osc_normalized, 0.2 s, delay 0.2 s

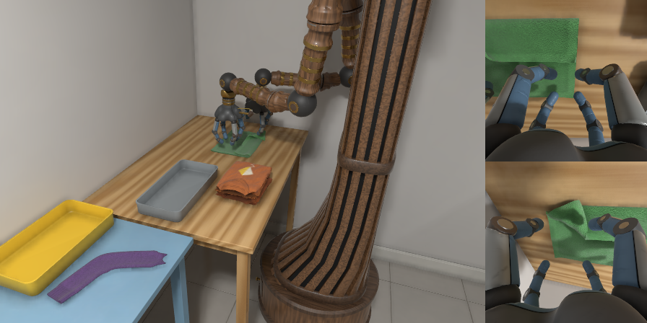R 452 -259 884, 21 -21 -96, 71 70 0, 120, tips 0 -70 179, 69 0 179, 0 70 179, -69 0 179. L 512 -54 873, 0 0 -100, -70 71 0, 55, tips 0 37 179, 38 0 179, 0 -38 179, -37 0 179. Base. Camera -57 1404 1580, 28 -84 -47, -94 -33 2

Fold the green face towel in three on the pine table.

[0.038, 0.047, -0.004, -0.042, -0.043, 0.000, -0.23, 0.000, 0.000, 0.000, 0.000, 0.000, 0.000, 0.000, 0.000, 0.000, 0.000, 0.000, 0.000, 0.059, 0.004, -0.005, 0.000, 0.000, 0.000, 0.43, 0.000, 0.000, 0.000, 0.000, 0.000, 0.000, 0.000, 0.000, 0.000, 0.000, 0.000, 0.000, 0.000, 0.000, 0.000]
